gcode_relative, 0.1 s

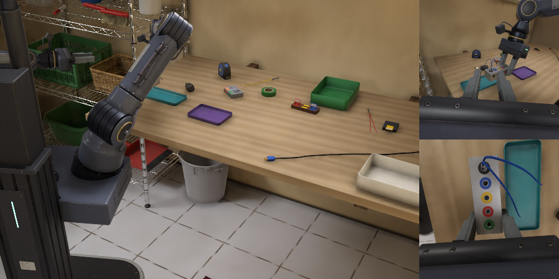R 545 -216 897, 10 23 -97, 91 -42 0, 40. L 499 7 1001, 50 -86 -9, -86 -50 -2, 28. Base. Camera -1265 -681 1706, 86 12 -50, 13 -99 -1

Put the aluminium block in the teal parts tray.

T1 G91 G1 X15.0 Y-19.4 Z-7.7 A-0.2 B-0.2 C-0.3 S0.5
T2 G91 G1 X0.4 Y-0.4 Z-0.2
